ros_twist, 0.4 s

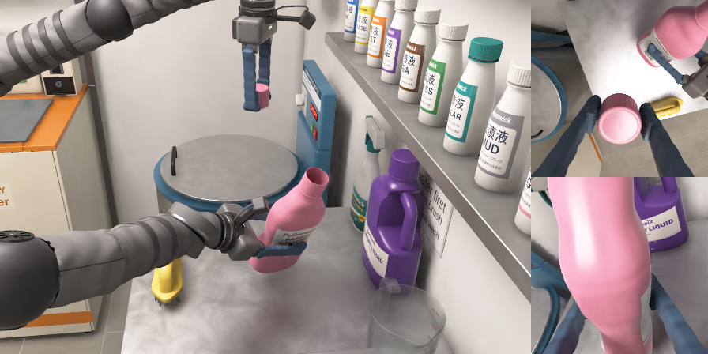R 725 17 988, 75 51 -42, 38 -86 -36, 58. L 667 149 1224, 0 0 -100, -39 -92 0, 48. Camera 621 -795 1593, 6 86 -50, 100 -6 1

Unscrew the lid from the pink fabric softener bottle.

right_twist: {linear: {x: 0.094, y: -0.187, z: -0.005}, angular: {x: 0.39, y: 0.43, z: -0.14}}
right_gripper: {position: 0.048}
left_twist: {linear: {x: 0.000, y: 0.000, z: 0.000}, angular: {x: 0.00, y: 0.00, z: 0.00}}
left_gripper: {position: 0.038}
